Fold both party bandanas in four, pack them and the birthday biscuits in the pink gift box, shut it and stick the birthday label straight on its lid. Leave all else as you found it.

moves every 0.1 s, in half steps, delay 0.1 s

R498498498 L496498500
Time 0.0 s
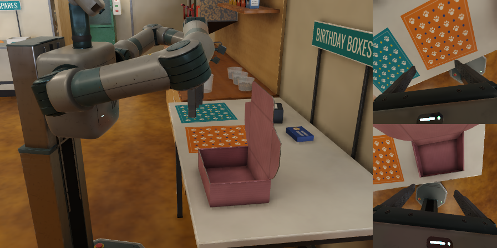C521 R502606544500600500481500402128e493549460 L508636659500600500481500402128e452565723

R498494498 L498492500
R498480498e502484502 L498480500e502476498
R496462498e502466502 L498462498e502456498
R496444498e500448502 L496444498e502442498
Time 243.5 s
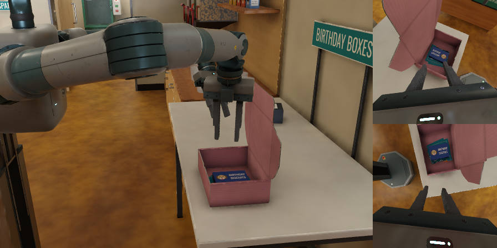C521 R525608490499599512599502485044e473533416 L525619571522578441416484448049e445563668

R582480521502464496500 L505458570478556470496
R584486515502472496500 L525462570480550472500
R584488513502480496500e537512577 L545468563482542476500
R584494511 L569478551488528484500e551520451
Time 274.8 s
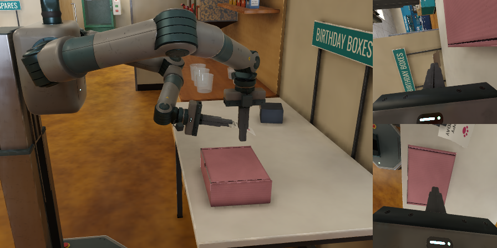C521 R541631535500600500600500509000e487533476 L537634579598517502483598500000e476593657

L462498373500494500500e500532364
L462500373e492530364
L464500373500496500500e486526364
L462500373500496500500e478522364
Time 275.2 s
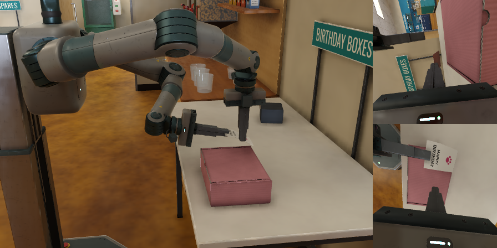C521 R541631535500600500600500509000e487533476 L531634557598517506483598500000e477598633

L464498379500496500500e472518368
L473498412
L485498456498498500500
hold
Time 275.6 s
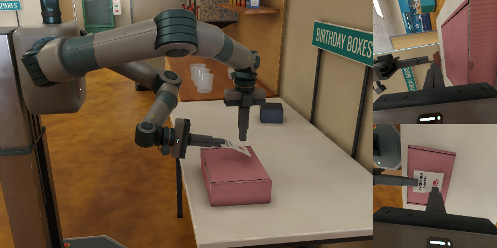C521 R541630535500600500600500509000e487533476 L525634535598517508483598499000e473601611

L498498502
hold
hold
hold
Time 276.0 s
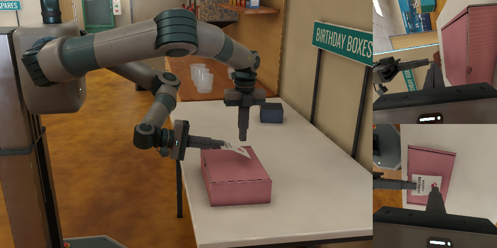C521 R541631536500600500600500509000e487533476 L525634534598518509482598498000e472602609

hold
R498496504 L498498504
hold
hold
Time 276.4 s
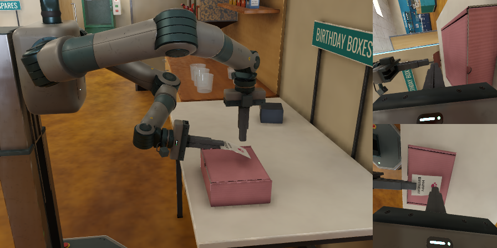C521 R541631535500600500600500509000e487533476 L525634534598518509482598499000e472602609

R496498502
L498496502
hold
R498510502 L498508504
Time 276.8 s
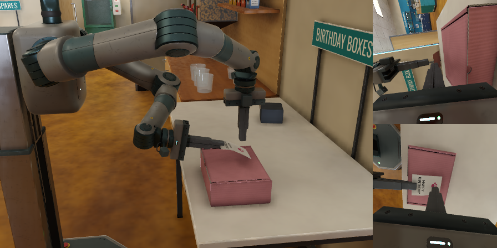C521 R541630536500600500600500509000e487533476 L525634534598518509482598498000e472602610

R498538504 L496530506
R496560506 L496548506
R496564506 L496550506
R498554504 L498542504
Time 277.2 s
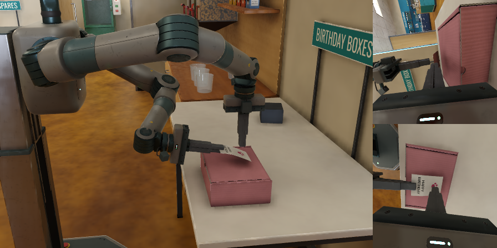C521 R541637536500600500600500509000e488536477 L525640535598518509483598498000e471604610

R496548504e510546504 L498534502
R496544502e508548500 L496528502
R496542502 L496522502
R498538500 L498514502
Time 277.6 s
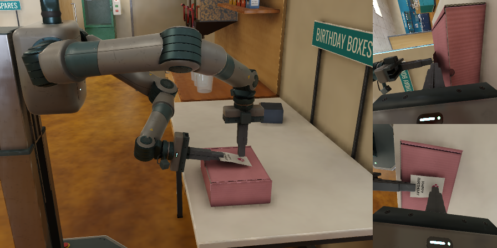C521 R541647536500600500600500509000e490545477 L525647535598517509483598498000e469609609

R498534502
R498526502 L498502502500502500512e496508502
R498514502 Le496508502
hold
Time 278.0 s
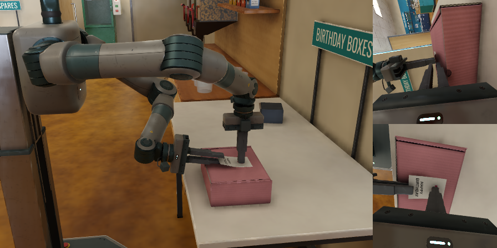C521 R541652536500600500600500508000e490548478 L525648535598517508483598499012e468610609

hold
L488496500e496510500
L472492498e488524502
L456490499e480538504
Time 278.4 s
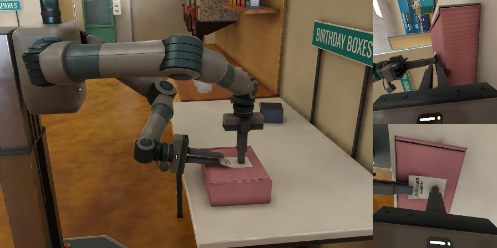C521 R541652536500600500600500508000e490548478 L523648535598518508482598499012e467612610

L450488501e474544506
L450484519500498500512e472552524
L459478553e471560560
R492494500500500500510 L467472588500500498512e467568594
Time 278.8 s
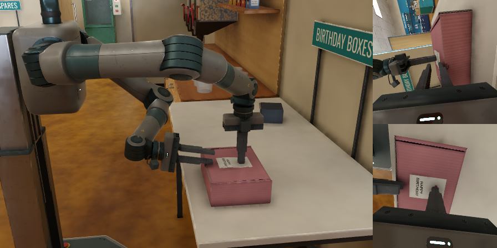C521 R541652536500600500600500508000e490548478 L515645537598518508482598499024e463621615

R484474500 L474468608500500498500e462572615
R464460499500500500520 L476466616500500498512e450572619
R442456497 L476464614e438572613
R430476493500500500506 L476464614500498496512e428570609
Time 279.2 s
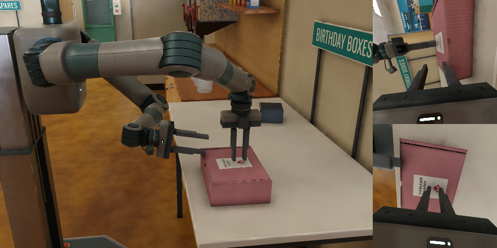C521 R537648536500600500600500508026e489546476 L511641554598519508481598499048e458630630

R438506495 L478464614e418568603
R458528499 L481470600e425556585
R478536502 L489480564e451534553
R490530502 Le478514522
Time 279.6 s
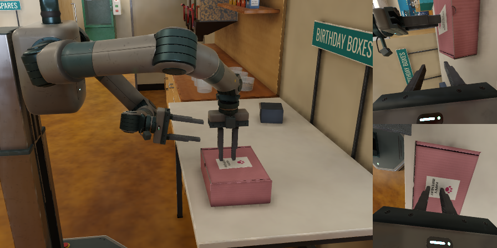C521 R528649535500600501600500508032e487543471 L508635572598518508482598498060e445642647

R496518500 L498496506
hold
hold
L498498502500500500500
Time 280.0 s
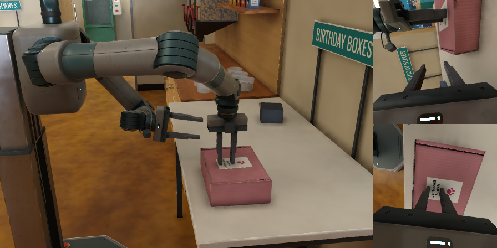C521 R527653535500600501600500508032e487545471 L507635574598517509483599499060e442643650

hold
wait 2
R498460486498500500520
R498424468498500500530
R499414432e461456441
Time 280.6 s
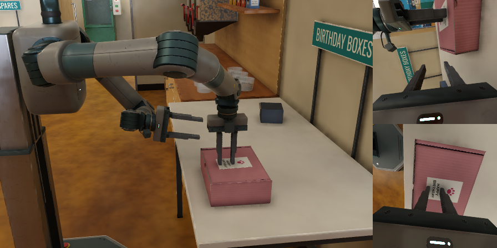C521 R527652535500600500600500509047e487545471 L508635574598517508483598499060e442643650

R494438398500500500509e451474421
R494462376e443498407
R494472368500500500510e437518401
R496474368
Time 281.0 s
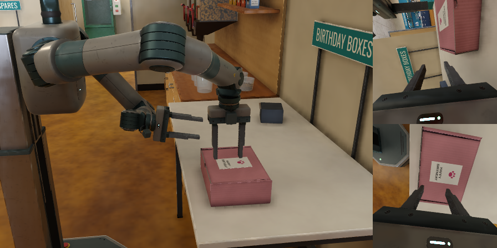C521 R527640519500600500600500509071e479539458 L507635574598517508483598499060e442643650

R496474368500500500509
R496472370
R496474376
R497482414e461502463
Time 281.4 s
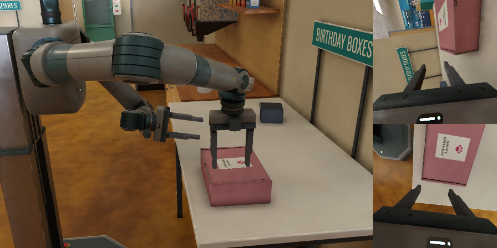C521 R527636496500600501600500509090e466542441 L508635574598517508483598499060e442643650

R497490458
hold
hold
hold
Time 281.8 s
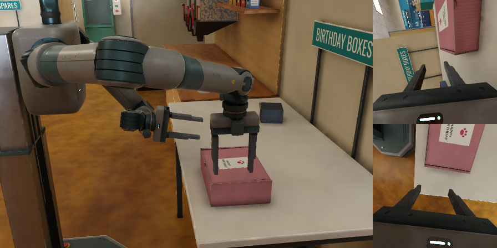C521 R527633485500600501600500509090e461542436 L508635574598517508483598499060e442643650

hold
hold
hold
hold
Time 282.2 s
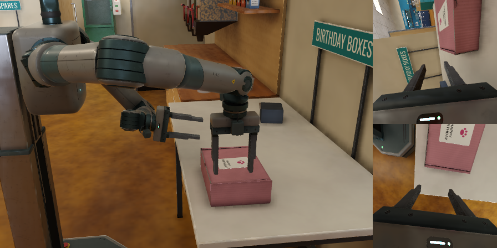C521 R527634485500600501600500509090e461542436 L508635574598517508483598499060e442643650

hold
hold
hold
hold
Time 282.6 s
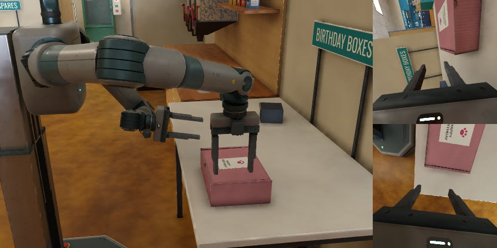C521 R527634485500600500600500509090e461542436 L508635574598517508483598499060e442643650

hold
hold
hold
hold
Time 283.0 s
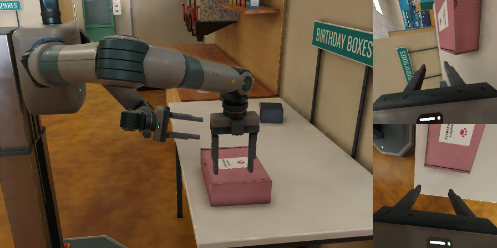C521 R527634485500600500600500509090e461542436 L508635574598517508483598499060e442643650

done
